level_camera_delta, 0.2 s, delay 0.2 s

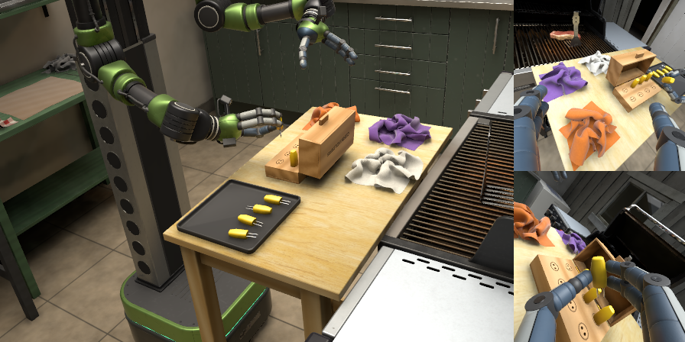R -18 571 1189, 99 2 10, 8 -77 -63, 15, tips 0 -17 145, 12 16 146, -12 15 146. L 136 510 1413, 26 50 -83, -93 -12 -36, 126, tips 0 75 145, 12 -74 147, -12 -74 147. Base. Camera 687, -6 51 86, 99 11 0

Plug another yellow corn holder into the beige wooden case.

R537505532532524489485t500510496i500492497m500492497 L500500500500500500500 B500500500
